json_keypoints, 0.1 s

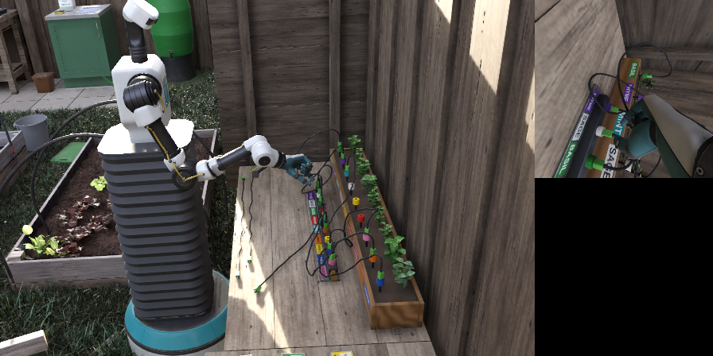R 601 -221 101, 69 -33 -64, 43 90 0, 11, tips 15 28 124, 15 65 125, 7 44 74, -10 40 66, -21 40 59. Base. Camera 424 -2007 1066, 1 88 -47, 100 -4 -6
{"arm": {"points": [517.6, -181.5, 177.4, 594.2, -235.4, 100.8, 607.7, -207.2, 100.9], "thumb": [15.0, 28.1, 124.1], "index": [15.5, 65.1, 125.2], "middle": [6.5, 43.8, 74.0], "ring": [-9.6, 40.2, 65.6], "little": [-21.4, 39.6, 59.3]}, "base": [0.0, 0.0, 0.000]}

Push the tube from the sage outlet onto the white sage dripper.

{"arm": {"points": [480.7, -171.8, 210.4, 556.4, -226.1, 133.2, 570.1, -198.7, 133.5], "thumb": [15.0, 29.1, 124.0], "index": [15.0, 65.6, 124.9], "middle": [6.5, 43.8, 74.1], "ring": [-9.7, 40.2, 65.8], "little": [-21.3, 39.6, 59.6]}}
